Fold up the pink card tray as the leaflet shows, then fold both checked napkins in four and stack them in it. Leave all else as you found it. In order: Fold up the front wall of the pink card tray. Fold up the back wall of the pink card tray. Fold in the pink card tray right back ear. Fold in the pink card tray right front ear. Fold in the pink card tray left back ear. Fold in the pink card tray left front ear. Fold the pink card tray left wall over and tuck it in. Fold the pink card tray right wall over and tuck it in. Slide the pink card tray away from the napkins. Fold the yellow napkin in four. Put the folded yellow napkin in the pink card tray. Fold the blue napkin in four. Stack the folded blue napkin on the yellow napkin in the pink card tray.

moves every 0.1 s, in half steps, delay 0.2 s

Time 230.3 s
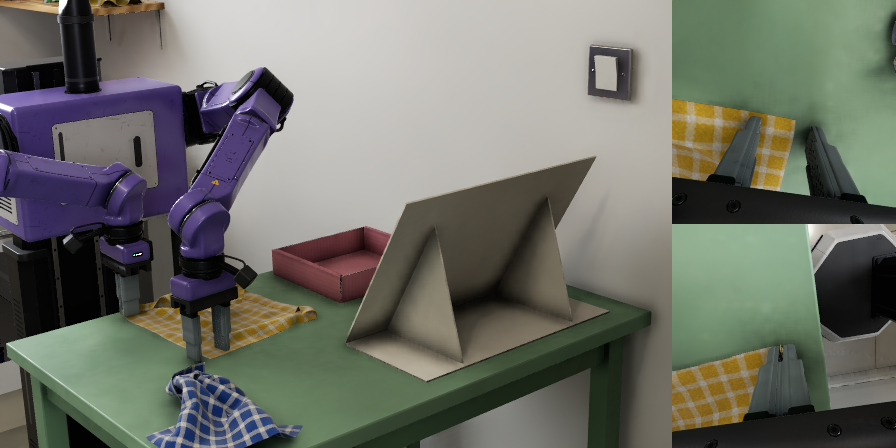C516 R407669695500600500440500580002e345587646 L445671652500600499428500431045e466583727

L500502500
L500504500500500500492
L500504500
hold
L500504500
L500504500500500500492
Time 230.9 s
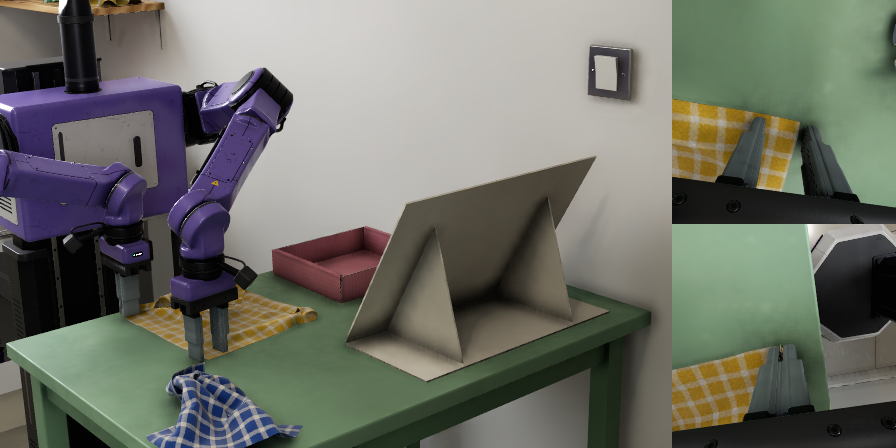C516 R407669695500600500440500580002e345587646 L445671652500600499428500431037e466584727

hold
L500506500500500500490
L500506500500500500490
hold
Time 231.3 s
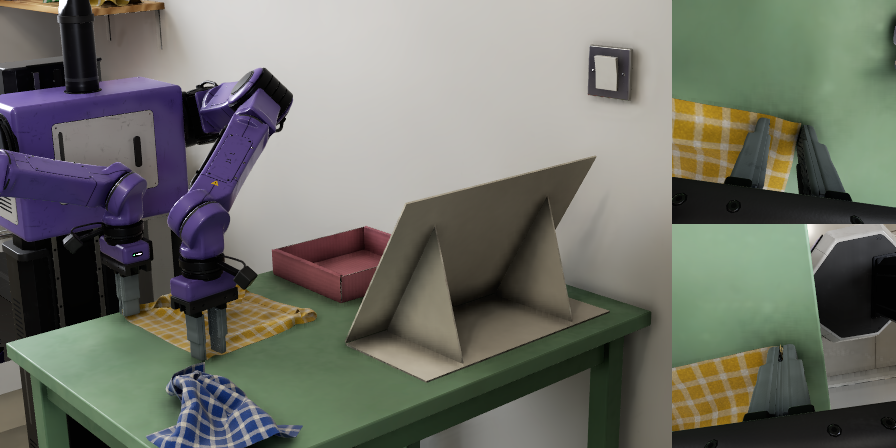C516 R407669695500600500440500580002e345587646 L445671652501600500428500431019e466584727

L499506498500500500503
L499506498500500500493
L500506500500500500490
L500506500500500500495
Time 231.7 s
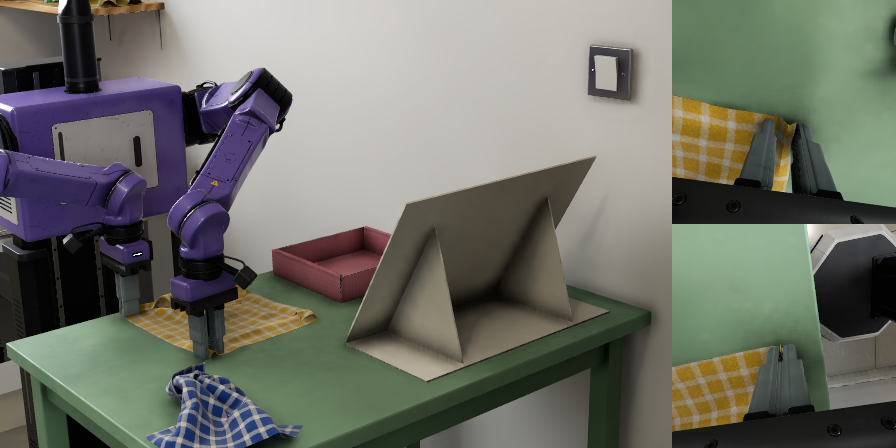C516 R407669695500600500440500580002e345587646 L445671652501600500428500431018e465584726

L498506501501500502504
hold
hold
L500506500500502500493
